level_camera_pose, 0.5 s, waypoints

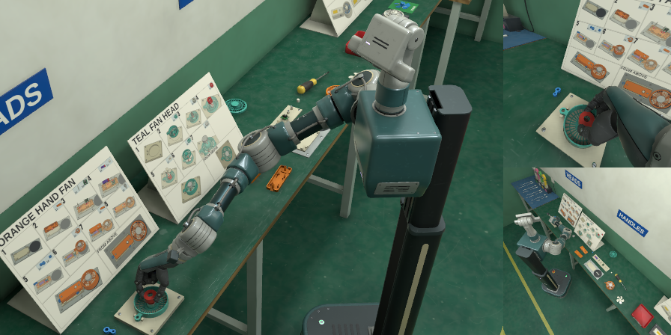R -266 1293 971, -15 90 -42, -94 0 34, 14, tips 15 28 124, 16 68 125, 7 46 62, -10 43 56, -22 41 51. Base. Camera 1337, 0 66 75, 100 0 0
R433823493485590458406500534014t500500500i500500500m500500500r500500500l500500500 B500500500

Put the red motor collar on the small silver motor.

R433825492485590458406500534000t505540481i507458478
